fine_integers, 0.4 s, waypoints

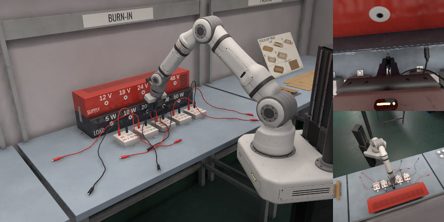R 493 -521 55, 22 -33 -92, -84 -55 0, 11. Base. Camera 547 1020 708, -8 -92 -39, -99 10 -4
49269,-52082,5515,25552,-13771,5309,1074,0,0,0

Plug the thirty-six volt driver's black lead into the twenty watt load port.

49784,-52939,5515,25545,-13757,5318,0,125,-2,0
